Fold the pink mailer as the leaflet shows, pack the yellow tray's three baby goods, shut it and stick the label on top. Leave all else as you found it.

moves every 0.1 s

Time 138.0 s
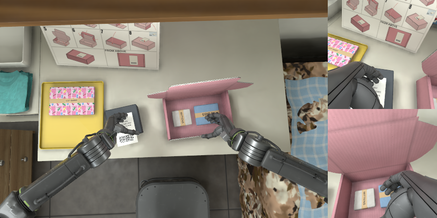C583 R535706261429570491531542585059t512504604i518575605m503575605r489575602l477577591e623647204 L470707264572569507555449434075t513504604i518417605m503417605r489417602l477418589e403649192

R441495496487528518500 L446475509492477473500
R440493500488524516500 L447471511492477473500
R440490504490521514500 L451472510493478475500
R440488508492518512500e453510527 L467481507495484483500
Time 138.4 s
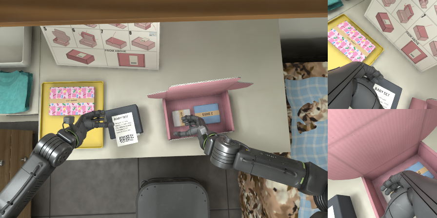C583 R513703262417555504544560566059t512504604i518575605m503575605r489575602l477577591e610652214 L452697268586545524551427454075t513504604i518417605m503417605r489417602l477418589e395648180

R441487511493515510500e451505525 L484490503
R442486512494514509500
R442485513494513509500
R442485513494514509500
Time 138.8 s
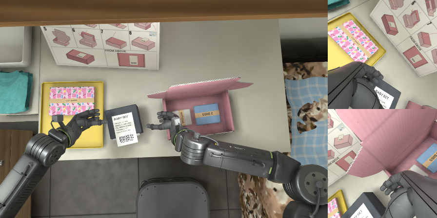C583 R494699266413548514547569555059t512504604i518575605m503575605r489575602l477577591e592654222 L450695269587542527549424458075t513504604i518417605m503417605r489417602l477418589e394648177

R445486512494513508500e444519509
R462491507496509506500e462519503
R482495503
hold
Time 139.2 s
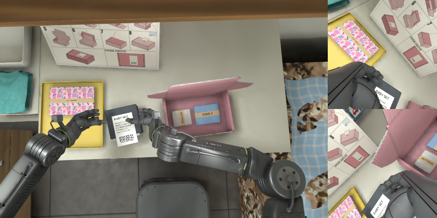C583 R479695270412542521547576545059t512504604i518575605m503575605r489575602l477577591e577659224 L450695269587542527549424457075t513504604i518417605m503417605r489417602l477418589e394648177

hold
hold
hold
hold
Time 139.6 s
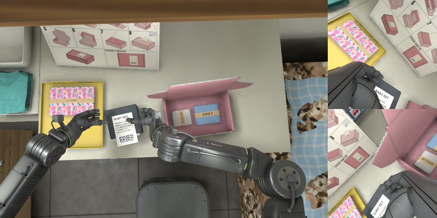C583 R479695270412542522547576545059t512504604i518575605m503575605r489575602l477577591e577659224 L450695269587542527549424457075t513504604i518417605m503417605r489417602l477418589e394648177

R502500499 L502499499
L503499498
hold
hold
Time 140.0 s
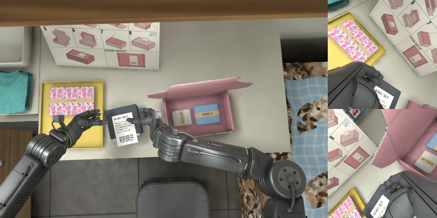C583 R479695270412542521547576545059t512504604i518575605m503575605r489575602l477577591e577659224 L450695269587542527550424457075t513504604i518417605m503417605r489417602l477418589e394648177

hold
Li500499500
Lt514493501i501493498m500497500
Lt539470496i502482492m500488499r499492499l499497499
Lt548446482i503473485m500471493r498481495l496493496
Lt532431466i504470479m500465486r497474489l492484488
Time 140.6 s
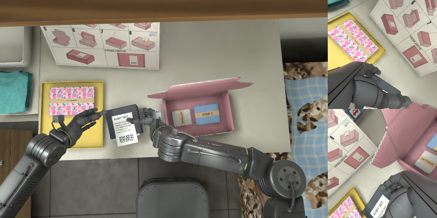C583 R479695270412542521547576545059t512504604i518575605m503575605r489575602l477577591e577659224 L450695269587542527550424457065t550479601i519400598m503403604r489408601l476415588e394648177

Lt499435462i503480484m501471485r497471481l492484487
Lm501485490l493487487
Lt483480488i501497496m500493494r499490491
Lm500496495r499497497l498497496
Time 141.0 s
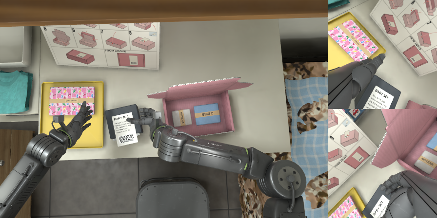C583 R479695270412542521547576545059t512504604i518575605m503575605r489575602l477577591e577659224 L450695269587542527549424457027t553417565i522380583m504375590r486380584l467399574e394648177

Lt495497499
Rt514508501i500508499m500503500r500501500 Lm500498498r500499499
Rt536526496i501521495m500513500r499509500l499502499
Rt546547482i503532487m500534495r498521498l496508497
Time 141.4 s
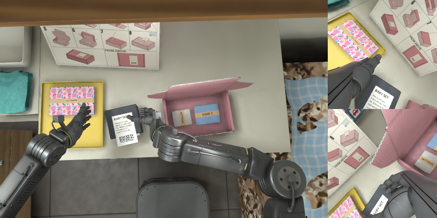C583 R479695270412542521547576545058t528512605i518584604m503579606r489577602l477577591e577659224 L450695269587542527549424457025t547413563i523380581m504371585r485379582l466397572e394648177

Rt532561467i504531483m500542488r497536488l492518489 Lt501500500
Rt498562461i503523484m500533485r497532485l491522484
Rt489539473i502514489l493519484
Rt486519487i501507493m500509492r499508493
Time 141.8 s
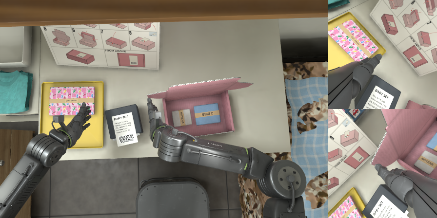C583 R479695270412542521547576545026t555581566i522617585m503622592r486615589l469597579e577659224 L450695269587542527549424457025t548413563i523380581m504371586r485378582l466397572e394648177

Rt493506497m500506494r499507493 Lt499499500
Rt495503499i500501498m501505495
Rt497501500 B500506500
B500517500
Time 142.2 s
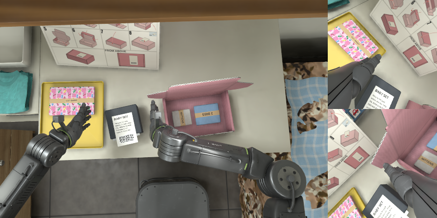C583 R479695270412542521547576545025t548587562i522620582m504628586r485621582l467601574e576659224 L450695269587542527550424457025t547413563i523380581m504371586r485378582l466397572e393648177

B500529500
L495501499500500499500 B500539500
Rl500502498 B500548500
L498500499 B500554500
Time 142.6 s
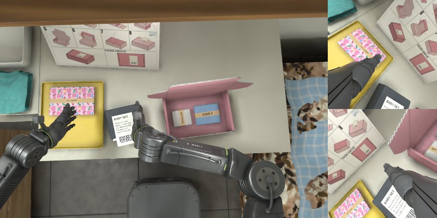C583 R466695269412542521547576545025t547587563i522620581m504629585r485622582l467602574e560659224 L437695268587542527549424457025t547413563i523380581m504371586r485378582l466397572e378648177

B500556499
Rl499502498 B500556499
B500554500
B500550500
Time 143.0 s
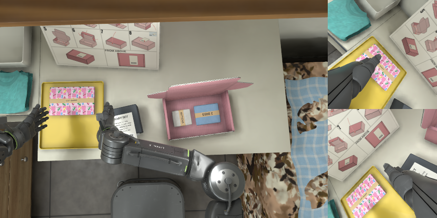C583 R439695269412542522547576545025t547587563i522620581m504629585r485622582l466603572e537659223 L410695267587541526549424457025t547413563i523380581m504371586r485378582l466397572e354648176

Rl500501498 B500542500
B500532500
B500521500
Rl500501499 B500510500
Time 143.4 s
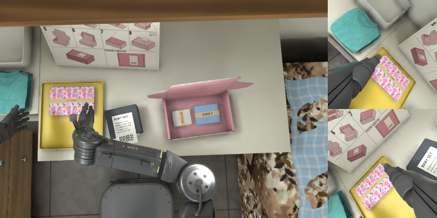C583 R424695268412542522547576545025t547587563i522620581m504629585r485622582l467603572e523659222 L395695267587541526549424457025t547413563i523380581m504371586r485378582l466397572e339648176

hold
hold
Rl500501498
hold
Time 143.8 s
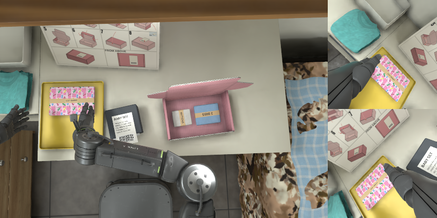C583 R425695268412542522547576545025t547587563i522620581m504629585r485622582l467604571e522659222 L396695267587542526549424457025t547413563i523380581m504371586r485378582l466397572e339648176

hold
Rl500501499
hold
hold
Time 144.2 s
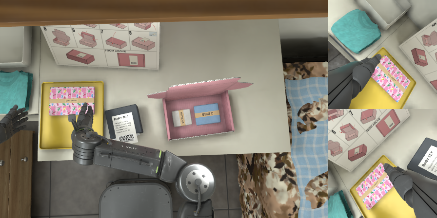C583 R424695268412542522547576545025t547587563i522620581m504629585r485622582l467604571e522659222 L395695267587541526549424457025t547413563i523380581m504371586r485378582l466397572e339648176

R500513512l499501498 L503513512
R499527526 L505526526
R498538536 L506537537
R499541537l500501499 L507540539
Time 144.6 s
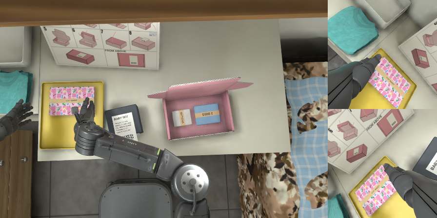C583 R423701274412542521547576545025t547587563i522620581m504629585r485622582l466603572e518663222 L396701272587541526549424457025t547413563i523380581m504371586r485378582l466397572e343652183

R498543530l500501499e473517495 L507543531
R498545520e472517495 L507545521
R498540510l500501498 L505540511
R499532503 L503532504
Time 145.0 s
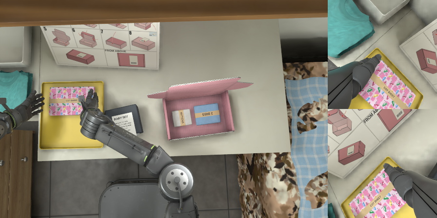C583 R422718284412542521547576545025t547587563i522620581m504629585r485622582l466604571e509669220 L398718284587541526548424457025t547413563i523380581m504371586r485378582l466397572e351660192

R497519500 L504519500
R495508499l500501499 L507508499
R493501499 L510501499
R492500498 L510499499500500501500
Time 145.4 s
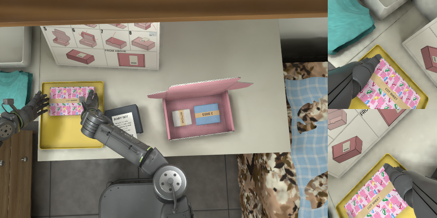C583 R421723285412542522547576545025t547587563i522620581m504629585r486622581l467603572e505671219 L399723284587541526549424457025t547413562i523380581m504371586r486378582l466397572e353662193

R494500499r499499501l500501499 L507499500
hold
Rm499498502l500499501 Ll501500500
Rr498497503 Lr499501502
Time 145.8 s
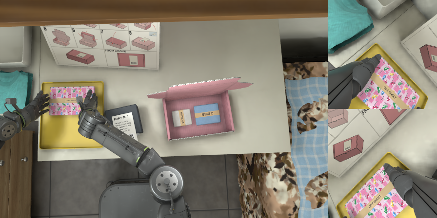C583 R419723285412543522548575545026t547587563i522620581m504631583r486624580l467605570e504671218 L401723284587542526550425457026t547413563i523380581m504370584r486377580l466396570e353662194

Rm499497503r498497504l499499501 Lm500502502r499502502
R499496498m499497504r498497504 L502496498m500502503r499502503l500500501
R499480498r498496504l500498501 L502480498m500503503
R500462498m500497504r498498502 L503462498l500502502e493481498
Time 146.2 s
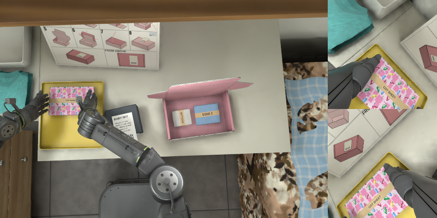C583 R419722285412543522548575545026t547587563i522620581m503630584r485623581l466604571e504671219 L401721284587543526550425458026t547413563i523380581m503369584r485376580l466395569e353661194

R502448496r499498502l501498502 L507448497m501503504r500502502l500503503e492476498
R507445494r500497503 L512446494m501503504r500503503e492474497
R519454488r500496504l501497503 L524455488e495480499
R531466482m501497503l500498502e544485503 L536467482m501502502r500503503l500502503
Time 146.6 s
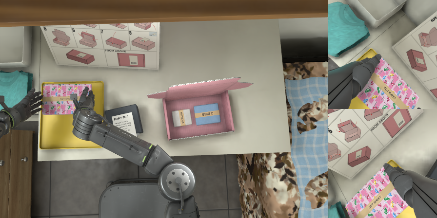C583 R421706284413543522549575545026t547587563i522620581m503630584r484622581l466604571e512663222 L402706283586543527551425458025t547413563i523380581m503371585r485378582l466396571e349652192

R541479477r500496504l500498502 L547481477r500502501
R546488475m501497503r500496505l500498503 L552490475
R548494473m501496504 L554495473m500503502l500501501
R548496473e552500486 L554496473r500501501l501501502
